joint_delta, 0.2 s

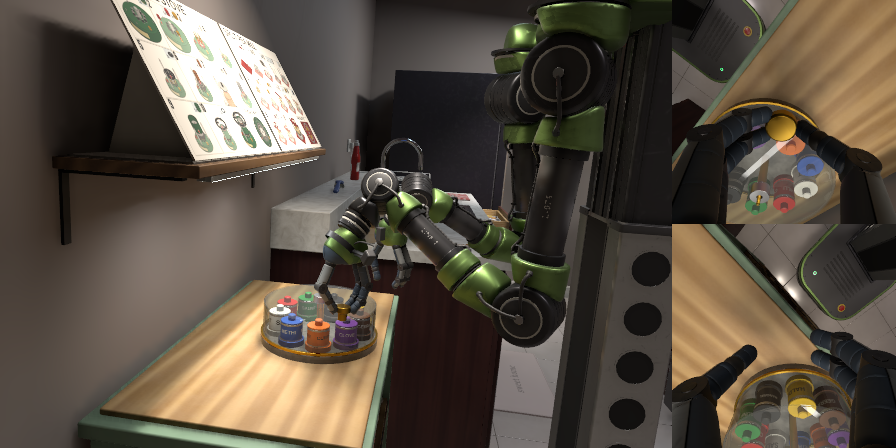R joints -22 -18 138 -34 -96 -131, 352 -176 119, -1 0 -100, -79 62 0, 53, tips 0 -36 146, 12 34 146, -12 34 147. L joints -26 -3 129 -36 -102 -132, 423 124 140, 0 1 -100, 80 61 1, 21, tips 0 18 144, 12 -20 146, -12 -20 146. Torso joints 651. Base. Camera 294 1088 477, 15 -97 -18, -99 -16 5

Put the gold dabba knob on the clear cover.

R501500500501500500499t500500500i500500500m500500499 L442598433456430539485t500480491i500517494m500519493 B500500500
